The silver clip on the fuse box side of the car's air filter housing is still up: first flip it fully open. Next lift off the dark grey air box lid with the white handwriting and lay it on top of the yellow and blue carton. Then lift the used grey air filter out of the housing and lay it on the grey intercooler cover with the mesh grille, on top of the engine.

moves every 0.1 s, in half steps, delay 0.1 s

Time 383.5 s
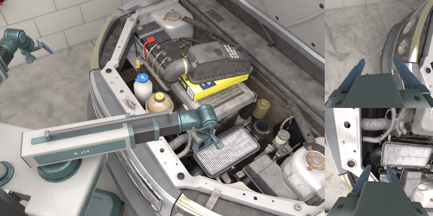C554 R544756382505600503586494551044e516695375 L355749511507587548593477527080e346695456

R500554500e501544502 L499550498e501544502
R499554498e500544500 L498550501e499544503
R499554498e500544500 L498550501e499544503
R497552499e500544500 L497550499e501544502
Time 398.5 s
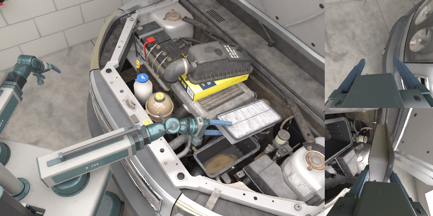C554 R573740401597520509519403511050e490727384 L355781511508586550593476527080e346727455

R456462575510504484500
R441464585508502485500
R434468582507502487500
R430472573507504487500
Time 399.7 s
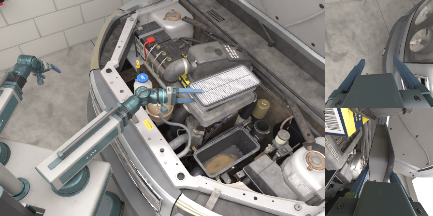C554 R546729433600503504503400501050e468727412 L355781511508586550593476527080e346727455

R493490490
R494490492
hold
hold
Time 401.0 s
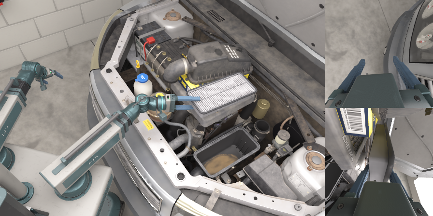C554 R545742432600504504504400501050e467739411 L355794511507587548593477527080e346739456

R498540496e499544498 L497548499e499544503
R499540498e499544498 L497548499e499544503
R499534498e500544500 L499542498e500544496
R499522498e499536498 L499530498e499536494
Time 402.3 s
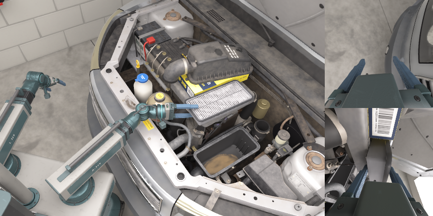C554 R545755432600502504502400501064e467754410 L355808511508586550593476527080e346754455

hold
hold
R494496497500504500500
R483498493498510501500
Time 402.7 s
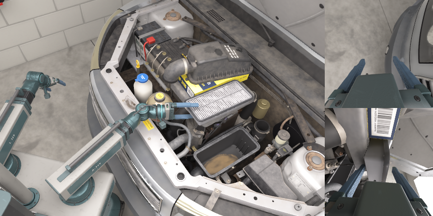C554 R545755432600501503501400500077e467754410 L355808511508586550593476527080e346754455

R465498489498518501500
R451498483500524500500
R448496482500524500500
R453496484500520500500
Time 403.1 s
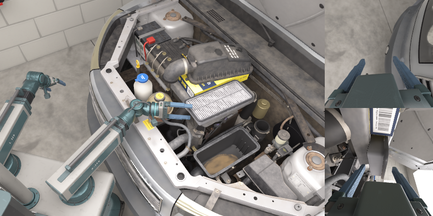C554 R537755429599501489501400501077e462754415 L355808511508586550593476527080e346754455

R468498490500514500500
R486498494
hold
hold
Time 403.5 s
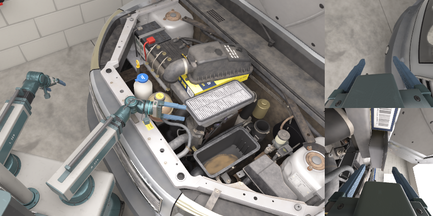C554 R531755427598501481501400501077e457754418 L355808511508586550593476527080e346754455

hold
hold
hold
R501496497
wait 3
R499494498e501494502 L500492500e501494502
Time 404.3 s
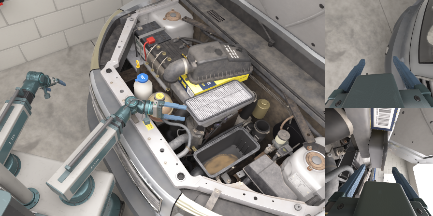C554 R531755427598501481501400501077e457754418 L355808511508586550593476527080e346754455

R499482498e501482502 L500482500e501482502
R499468498e501470502 L499468498e500470500
R499454498e501462502 L499454498e500462496
R499444498e501456502 L499442498e498456492
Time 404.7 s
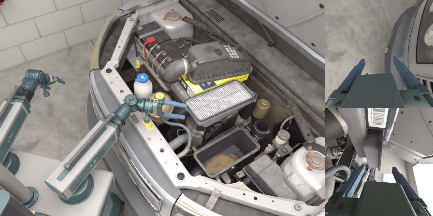C554 R531749427598501481501400501077e457748418 L355802511508586550593476527080e346748455

R499442498e501456502 L499440498e500456491
R499444498e501456502 L499442498e499456494
R500448500e501456502 L499446498e501456497
R500450500e501456502 L499446498e500456500
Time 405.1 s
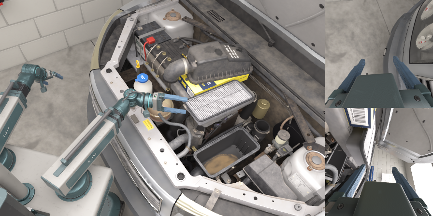C554 R531739427598500481500400501077e457740418 L355793511508585551593476526080e346740454

R499448498e501456502 L499446498e499456498
R499450498e500456500 L499446498e500456500
R499452498e500456500 L500448500e501456502
R499458498e500456500 L500456500e501456506
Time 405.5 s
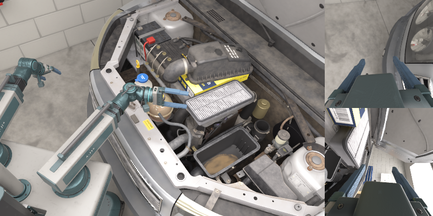C554 R531729427598500481500400501077e457730418 L355783511508586551593476526080e346730454

R499470498e500466500 L499468498e501466506
hold
hold
hold
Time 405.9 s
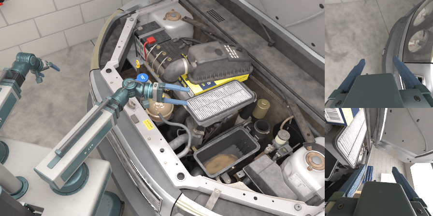C554 R531725427598501481502400501077e457723418 L355778511508586550593476527080e346723455

hold
hold
hold
hold
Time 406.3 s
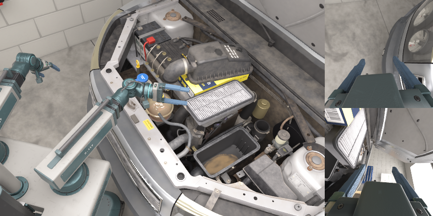C554 R531725427598501481501400501077e457724418 L355778511508586550593476527080e346724455

hold
hold
hold
hold
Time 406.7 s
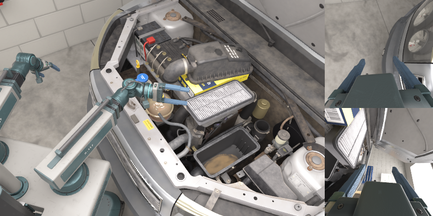C554 R531725427598501481501400501077e457724418 L355778511508586550593476527080e346724455

done
